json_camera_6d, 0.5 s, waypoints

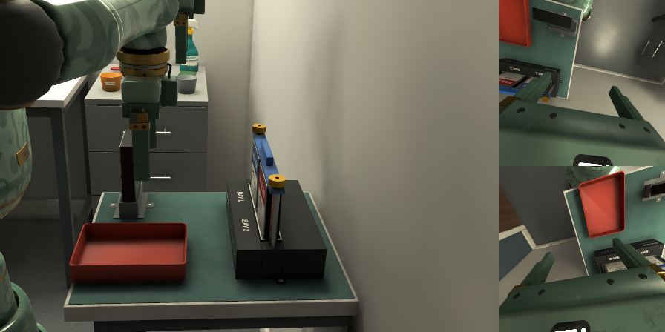R -148 -16 794, -5 92 39, -8 -39 92, 110. L -138 -234 1132, -5 92 39, -8 -39 92, 110. Base. Camera 1356, 5 -92 -39
{"right": {"position": [-0.148, -0.016, 0.794], "rotation": [-0.995, -0.012, -0.096, -0.083, -0.393, 0.916], "gripper": 0.110}, "left": {"position": [-0.138, -0.234, 1.132], "rotation": [-0.995, -0.012, -0.097, -0.084, -0.392, 0.916], "gripper": 0.110}, "base": [0.000, 0.000, 0.000]}

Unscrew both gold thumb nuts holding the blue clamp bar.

{"right": {"position": [-0.147, -0.016, 0.794], "rotation": [-0.995, -0.011, -0.096, -0.084, -0.393, 0.916], "gripper": 0.110}, "left": {"position": [-0.137, -0.234, 1.132], "rotation": [-0.995, -0.012, -0.097, -0.084, -0.392, 0.916], "gripper": 0.110}, "base": [0.014, -0.009, 0.016]}
